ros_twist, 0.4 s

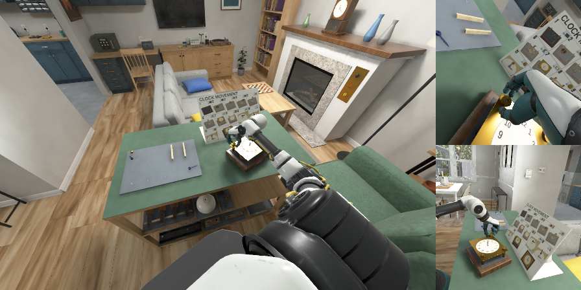R 483 -468 99, 0 -1 -100, 98 19 0, 29, tips 15 25 124, 24 69 125, 6 69 125, -10 41 66, -21 39 60. Base. Head -35 46. Camera 56 -53 698, 57 -40 -72, -58 -81 0

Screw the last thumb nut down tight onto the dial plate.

twist: {linear: {x: 0.000, y: 0.000, z: 0.001}, angular: {x: 0.00, y: 0.00, z: 1.57}}
gripper: {position: 0.029}
thumb: {thumb_x: 0.000, thumb_y: 0.000, thumb_z: 0.000}
index: {index_x: 0.000, index_y: 0.000, index_z: 0.000}
middle: {middle_x: 0.000, middle_y: 0.000, middle_z: 0.000}
ring: {ring_x: 0.000, ring_y: 0.000, ring_z: 0.000}
little: {little_x: 0.000, little_y: 0.000, little_z: 0.000}
cmd_vel: {linear: {x: 0.000, y: 0.000}, angular: {z: 0.000}}
head: {pan: 0.00, tilt: 0.00}
